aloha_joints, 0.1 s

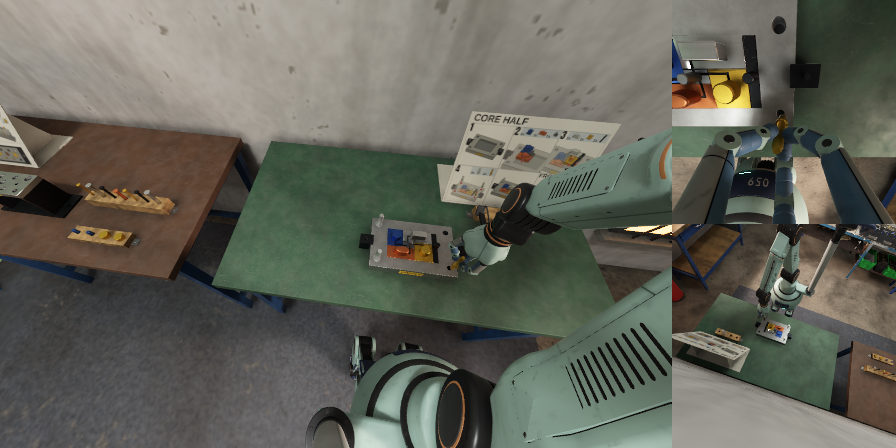R joints 16 9 135 4 29 100, 301 -89 928, -1 0 -100, -50 -87 0, 4, tips 0 -16 147, 5 3 145, -7 5 145. Torso joints 274. Base. Camera 38 220 1506, 49 7 -87, 15 -99 0
[0.274, 0.161, 2.353, 0.075, 0.508, 1.753, 0.03, 0.000, -0.016, 0.147, 0.005, 0.003, 0.145, -0.007, 0.005, 0.145, 0.274, 0.000, 0.000, 0.000]

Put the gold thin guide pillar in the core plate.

[0.274, 0.161, 2.353, 0.075, 0.508, 1.753, 0.02, 0.000, 0.004, 0.136, -0.009, -0.013, 0.132, 0.005, -0.007, 0.135, 0.274, 0.000, 0.000, 0.000]
